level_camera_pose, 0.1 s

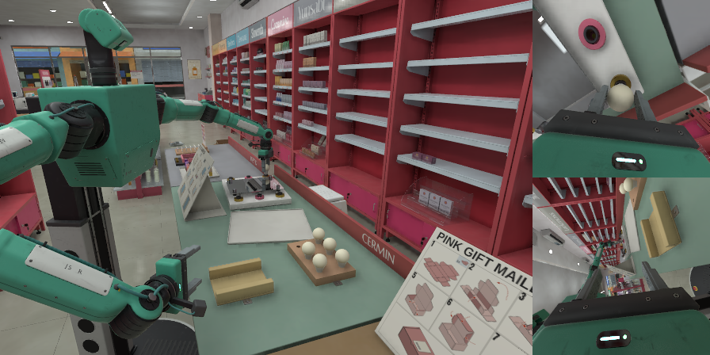R -179 435 672, 29 16 94, -1 99 -16, 74. L -12 531 1825, -1 100 -1, 42 1 91, 49. Base. Camera 618, -1 30 95, 100 2 0
R455609418529516594499599484074 L497633706499600499542501591049 B500500500

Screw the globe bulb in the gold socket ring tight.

L497632706499600499542501591044
